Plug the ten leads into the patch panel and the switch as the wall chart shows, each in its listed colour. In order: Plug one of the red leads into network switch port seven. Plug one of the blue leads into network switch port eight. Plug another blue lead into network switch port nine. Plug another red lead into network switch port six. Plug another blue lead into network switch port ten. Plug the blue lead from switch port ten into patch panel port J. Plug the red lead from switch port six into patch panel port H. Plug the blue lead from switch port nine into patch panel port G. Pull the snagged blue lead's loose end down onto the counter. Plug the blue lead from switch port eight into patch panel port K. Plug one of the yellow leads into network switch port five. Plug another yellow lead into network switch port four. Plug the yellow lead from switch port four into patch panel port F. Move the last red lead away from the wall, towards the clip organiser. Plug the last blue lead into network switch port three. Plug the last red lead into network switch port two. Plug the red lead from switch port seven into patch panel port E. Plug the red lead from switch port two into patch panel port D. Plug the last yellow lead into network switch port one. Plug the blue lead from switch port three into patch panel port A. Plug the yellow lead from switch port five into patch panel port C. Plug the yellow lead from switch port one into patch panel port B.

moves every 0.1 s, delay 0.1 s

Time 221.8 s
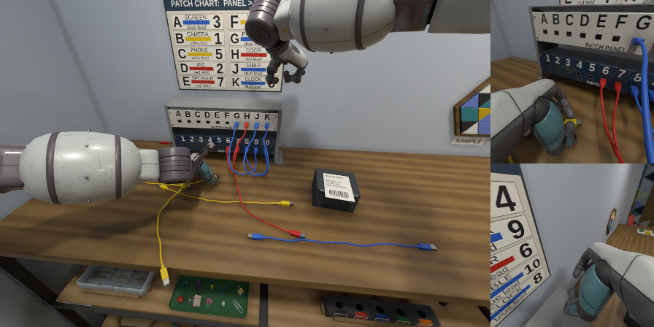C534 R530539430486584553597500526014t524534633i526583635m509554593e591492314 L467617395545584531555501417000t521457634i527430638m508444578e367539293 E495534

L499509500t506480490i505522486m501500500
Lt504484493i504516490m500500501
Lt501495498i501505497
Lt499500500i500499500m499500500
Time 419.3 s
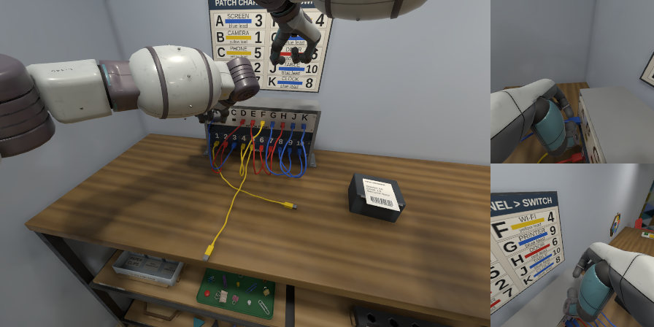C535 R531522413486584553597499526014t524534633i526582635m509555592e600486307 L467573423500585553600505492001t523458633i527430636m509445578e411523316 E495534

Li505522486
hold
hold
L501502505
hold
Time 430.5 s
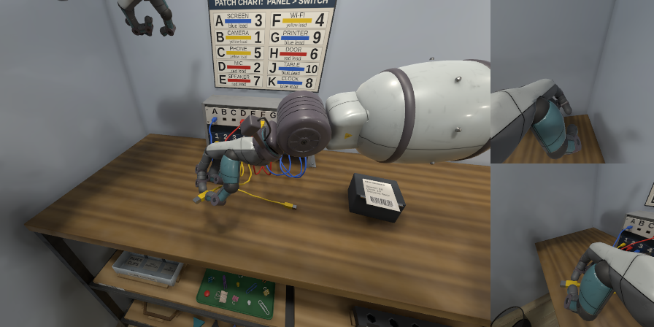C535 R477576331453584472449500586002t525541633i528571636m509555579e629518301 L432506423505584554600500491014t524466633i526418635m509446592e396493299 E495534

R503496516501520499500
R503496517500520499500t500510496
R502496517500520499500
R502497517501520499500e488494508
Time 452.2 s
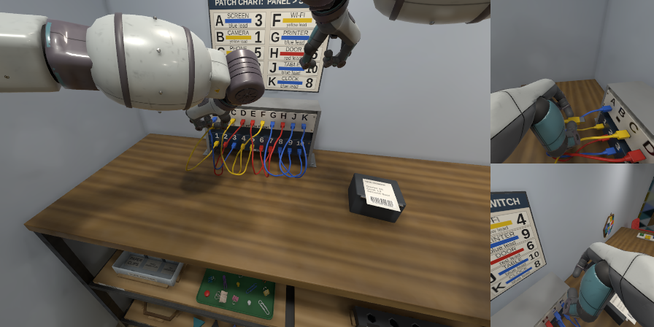C535 R548523397486584553596500526014t524534633i526583635m509554593e621490295 L470569399503586551600503490002t525459633i527430636m509444578e402506307 E495534

L509511540502500500500
L507509530
L504506518
L502503508
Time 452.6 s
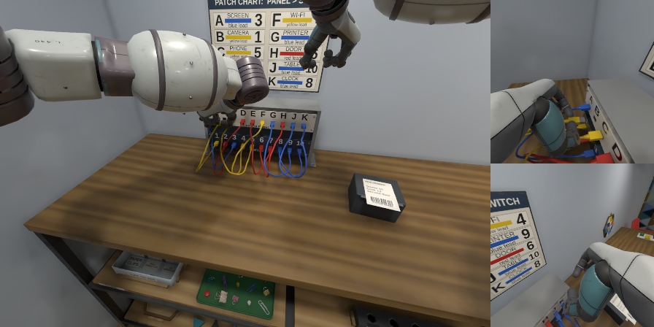C535 R548523397486584553596500526014t524534633i526583635m509554593e621490295 L473573414502586552600503491002t525459633i527430636m509444578e412511313 E495534

L501501502t500491496
Lt500492497i502508496
Lt500493497i501508496
Lt500495498i501506497
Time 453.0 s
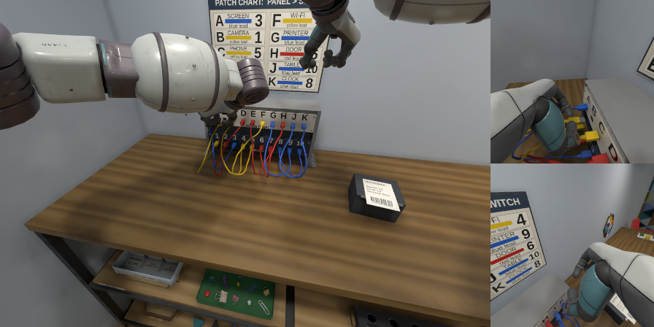C535 R548523397486584553596500526014t524534633i526583635m509554593e621490295 L474573415503585552600503491002t525459633i528430636m509444578e413512314 E495534

hold
hold
hold
L501499506
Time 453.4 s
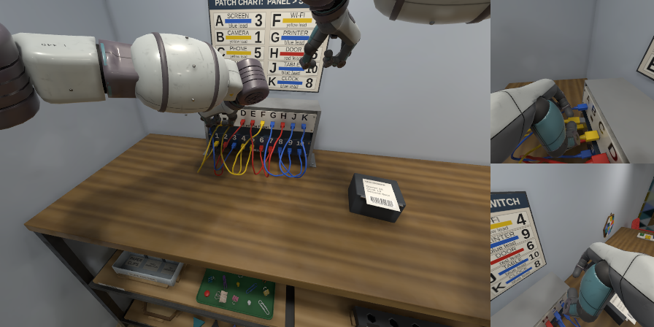C535 R548523397486584553596500526014t524534633i526583635m509554593e621490295 L474573415503585553600503491002t525459633i527430636m509444578e413512314 E495534

L502498511501501501500
L502498510
hold
hold
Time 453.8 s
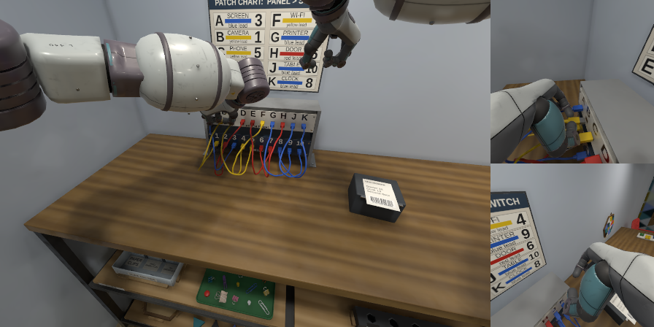C535 R548523397486584553596500526014t524534633i526583635m509554593e621490295 L474573418502585553599504490002t525459633i527430636m509444578e415512314 E495534

hold
hold
hold
L500500502t500492497i501508496m500500501
L499500503500499500500t501489495i502511494
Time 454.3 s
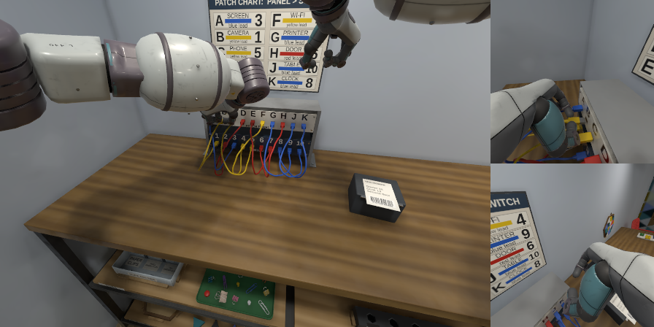C535 R548523397486584553596500526014t524534633i526583635m509554593e621490295 L474573418502585553599504490002t525459633i527430636m509444578e415512314 E495534

L500500505
L501500506
L501500505
Lt501488495i502512494
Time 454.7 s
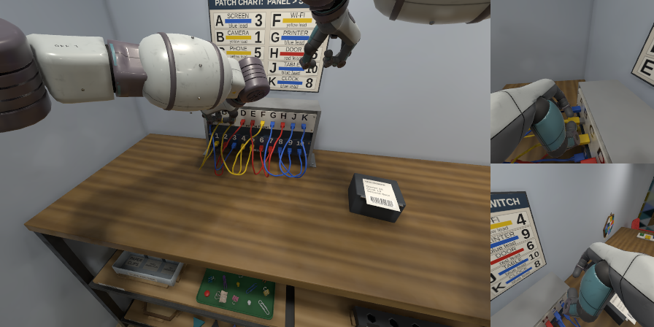C535 R548523397486584553596500526014t524534633i526583635m509554593e621490295 L474572420502585553599504491002t524459633i527430636m509444579e416512315 E495534

Lt502486494i503514493
Lt502484492i503516491
Lt502481491i502517489
Lt503479490i501518488m500500499
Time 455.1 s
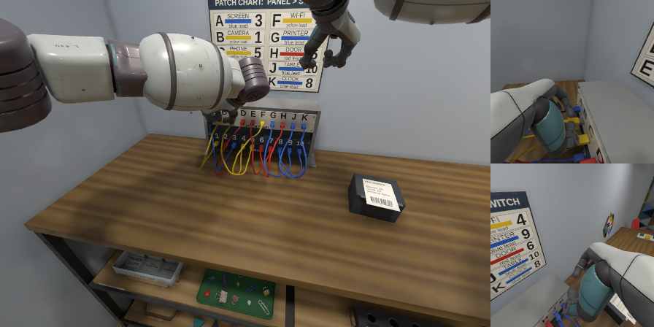C535 R548523397486584553596500526014t524534633i526583635m509554593e621490295 L474572420502585553599504490001t523459633i529431636m509444579e417512315 E495534

Lt505477488i504521486
hold
L500502501
L501502503501499500500
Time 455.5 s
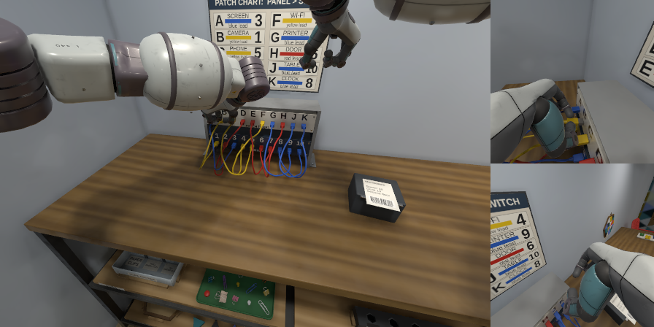C535 R548523397486584553596500526014t524534633i526583635m509554593e621490295 L474572420502585553599504491001t522459633i527430636m509444578e417512315 E495534

L501503505502498500500
L501503505
R500501502
hold
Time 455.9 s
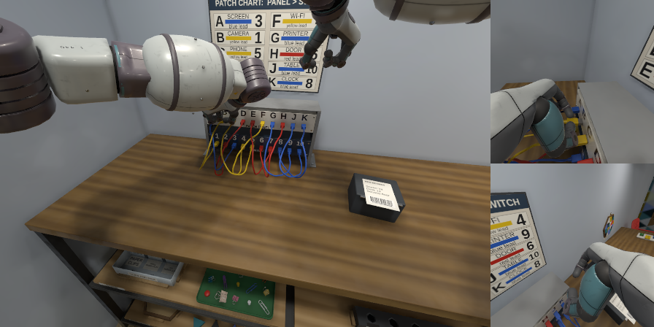C534 R548522397486584553596500526014t524534633i526583635m509554593e621490295 L475572421501584555600504492001t521459633i527430636m509444578e418513316 E495534

hold
hold
L501504506
L501504508501499500500
L501504508
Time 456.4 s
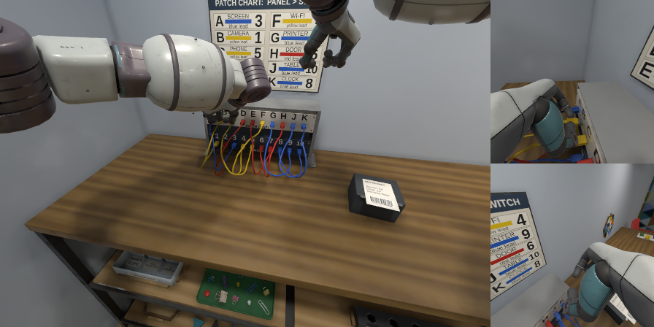C535 R548522397486584553596500526014t524534633i526583635m509554593e621490295 L475572421501584555600504492001t521459633i527430636m509444578e418513316 E495534

hold
L500505506
hold
hold
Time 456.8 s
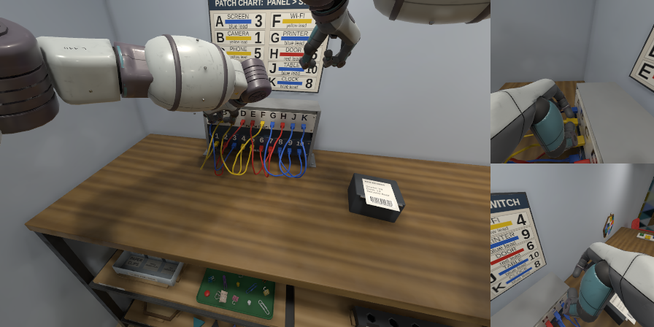C534 R548522397486584553596500526014t524534633i526583635m509554593e621490295 L475572422501583556600504493001t521458633i527430636m509444578e419513316 E495534

hold
hold
L500505507502499500500e504500501
L501506508504499501500e505500501
L501506509504499501500
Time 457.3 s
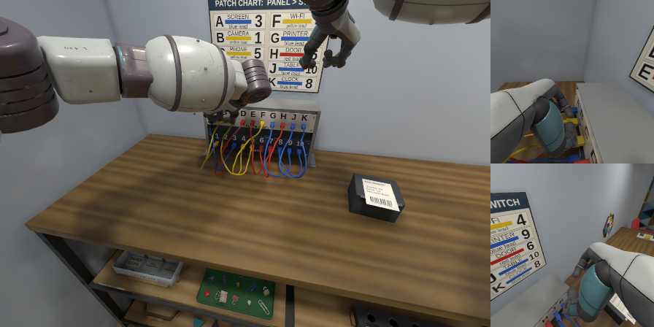C534 R548522397486584553596500526014t524534633i526583635m509554593e621490296 L475572423501582557600504493001t520458633i527430636m509444578e419513316 E495534

hold
hold
L500506507
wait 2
L500503504t506483492i504516490
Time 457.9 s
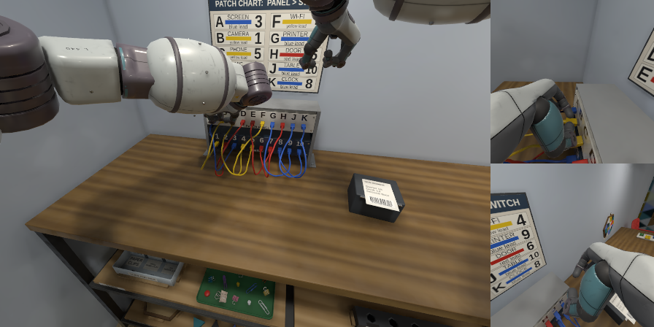C534 R548522397486584553596500526014t524534633i526583635m509554593e621490296 L475572423500580560600504493001t519458633i527430636m509444578e419513316 E495534

L500501501t502494498i501506497
Lt500501500i500499500
L500501500
L500502495498499500500t500502500i500499500
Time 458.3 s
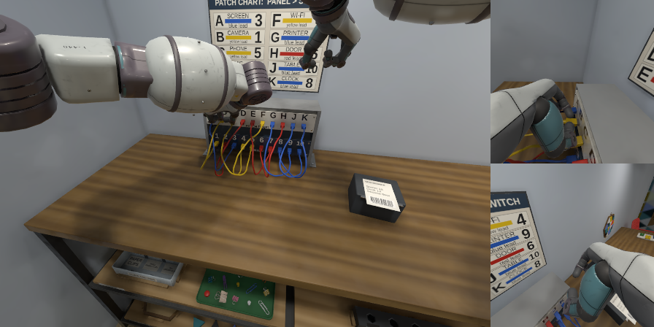C535 R548523397486584553596500526014t524534633i526583635m509554593e621490295 L475572422500580559600504494002t519459633i527429637m509444578e419512315 E495534

L499503490496499500500t500502500i500499500
L498504487496499499500t499504500i500497500
L498504487496499499500t501507501i499492499m500501504
L499502491t503506501m500502508
